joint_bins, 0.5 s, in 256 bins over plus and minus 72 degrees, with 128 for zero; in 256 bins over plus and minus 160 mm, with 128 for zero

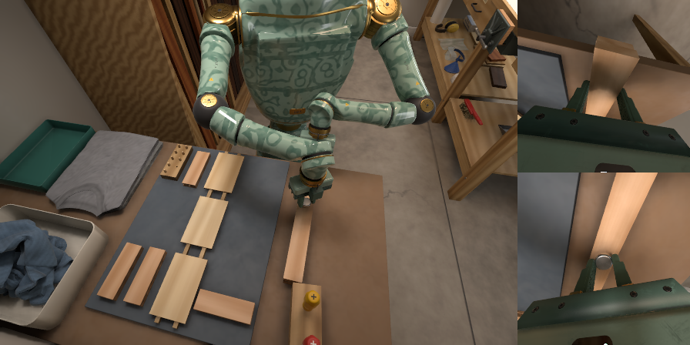R joints 86 12 -93 77 109 -99 83, 516 -30 870, 1 0 -100, -24 97 -1, 30. L joints 64 22 -91 124 72 -113 116, 363 21 841, 34 -11 -93, 32 95 0, 50. Torso joints 313. Base. Camera 913 -185 1569, -60 2 -80, 8 100 -3

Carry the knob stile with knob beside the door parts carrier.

131 128 124 129 130 131 168 0 128 128 128 128 128 128 128 92 128 128 128 128
